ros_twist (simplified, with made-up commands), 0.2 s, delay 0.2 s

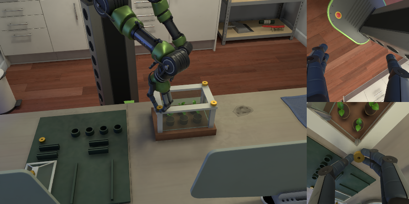R 569 -105 926, 1 -1 -100, 94 34 1, 15, tips 0 -16 145, 12 15 146, -12 16 147. L 79 218 704, -28 -20 -94, -77 -53 34, 126, tips 0 75 145, 12 -74 147, -12 -74 147. Base. Camera 1292 -555 1640, -67 39 -63, 52 85 -3

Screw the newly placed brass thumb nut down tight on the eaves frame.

right_twist: {linear: {x: 0.000, y: -0.001, z: 0.001}, angular: {x: 0.00, y: -0.01, z: -1.99}}
right_gripper: {position: 0.001}
right_thumb: {thumb_x: 0.000, thumb_y: 0.000, thumb_z: 0.000}
right_index: {index_x: 0.000, index_y: 0.000, index_z: 0.000}
right_middle: {middle_x: 0.000, middle_y: 0.000, middle_z: 0.000}
left_twist: {linear: {x: 0.000, y: 0.000, z: 0.000}, angular: {x: 0.00, y: 0.00, z: 0.00}}
left_gripper: {position: 0.126}
left_thumb: {thumb_x: 0.000, thumb_y: 0.000, thumb_z: 0.000}
left_index: {index_x: 0.000, index_y: 0.000, index_z: 0.000}
left_middle: {middle_x: 0.000, middle_y: 0.000, middle_z: 0.000}
cmd_vel: {linear: {x: 0.000, y: 0.000}, angular: {z: 0.00}}
